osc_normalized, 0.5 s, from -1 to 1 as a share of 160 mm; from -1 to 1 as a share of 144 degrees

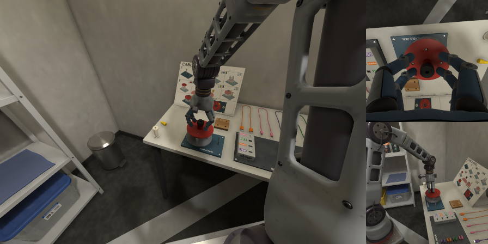R 767 20 130, 0 0 -100, 55 84 0, 48, tips 18 -32 146, 18 32 146, -18 28 147, -18 -31 147. Base. Head -10 39. Camera 322 175 514, 77 -14 -63, -17 -98 0

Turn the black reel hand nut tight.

[0.011, -0.117, -0.001, 0.001, -0.001, 0.443, 0.24, 0.000, 0.000, 0.000, 0.000, 0.000, 0.000, 0.000, 0.000, 0.000, 0.000, 0.000, 0.000, 0.000, 0.000, 0.000, 0.000, 0.000]
